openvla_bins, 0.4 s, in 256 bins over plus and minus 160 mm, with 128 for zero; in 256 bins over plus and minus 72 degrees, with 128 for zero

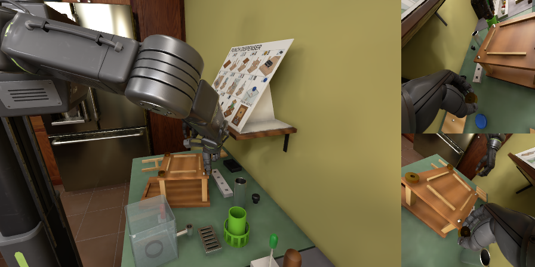R 27 128 698, 3 96 28, -2 -28 96, 19, tips 13 21 105, 20 52 105, 5 53 106, -8 35 47, -18 34 43. L -58 19 995, -6 91 40, -88 -24 41, 19, tips 12 -22 104, 20 -53 105, 5 -54 105, -8 -35 48, -18 -35 43. Base. Camera 549, -2 -93 -36

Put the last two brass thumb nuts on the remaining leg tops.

121 123 144 128 128 128 12 128 128 128 128 128 128 128 128 128 128 128 128 128 128 128 155 137 80 128 103 118 13 128 128 128 128 128 128 128 128 128 128 127 128 128 128 128 128 128 128
